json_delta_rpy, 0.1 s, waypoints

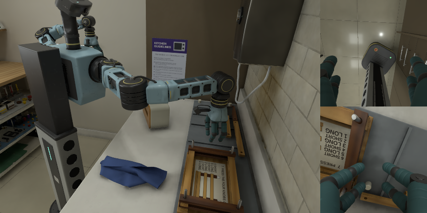R 194 -685 95, 0 -1 -100, 73 69 -1, 27, tips 18 -22 131, 19 22 131, -19 21 131, -19 -22 131. L 322 259 222, 0 0 -100, 48 -88 0, 112, tips 19 66 131, 19 -66 131, -19 -66 131, -19 66 131. Base. Camera -486 -946 563, 70 55 -45, 63 -78 2

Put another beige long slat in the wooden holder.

{"right": {"position": {"x": 67.8, "y": 5.6, "z": 0.1}, "rotation": {"roll": 0.3, "pitch": 0.2, "yaw": 24.7}, "grip": 0.25, "thumb": {"thumb_x": 0.0, "thumb_y": 0.4, "thumb_z": 0.1}, "index": {"index_x": 0.0, "index_y": -0.5, "index_z": 0.3}, "middle": {"middle_x": 0.0, "middle_y": -0.4, "middle_z": -0.1}, "ring": {"ring_x": 0.0, "ring_y": 0.4, "ring_z": -0.1}}, "left": {"position": {"x": 0.5, "y": 0.4, "z": -0.2}, "rotation": {"roll": -0.1, "pitch": 0.0, "yaw": 0.0}}, "base": {"forward": -0.2, "left": 0.0, "turn_left": 0.0}}
